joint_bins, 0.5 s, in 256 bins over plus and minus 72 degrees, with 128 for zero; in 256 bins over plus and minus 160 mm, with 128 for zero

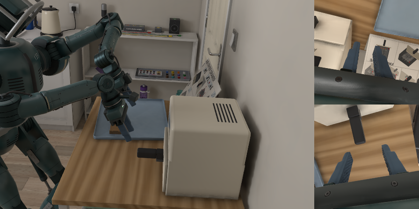R joints 95 17 -86 78 -102 76 -140, 592 -10 960, 39 17 -90, 39 -92 -1, 56. L joints 124 36 -117 114 79 -78 100, 502 180 986, 51 22 -83, -41 91 -1, 26. Torso joints 313. Base. Camera 1090 -911 1587, -36 82 -44, 90 43 5

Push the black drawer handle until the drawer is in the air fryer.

done
